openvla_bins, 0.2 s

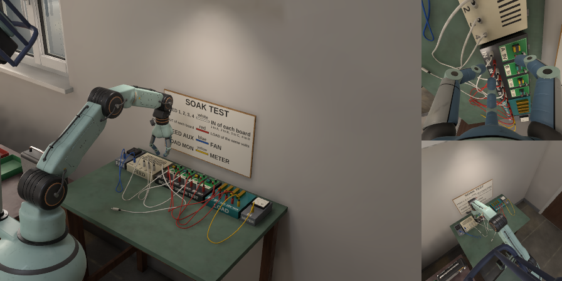R -219 53 2044, -3 89 45, 99 -3 12, 46, tips 0 -21 147, 47 27 147, -16 9 147. Base. Camera 1131, 3 -89 -45

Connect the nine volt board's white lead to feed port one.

110 139 100 130 87 107 83 128 128 128 128 128 128 128 128 128 128 128 128
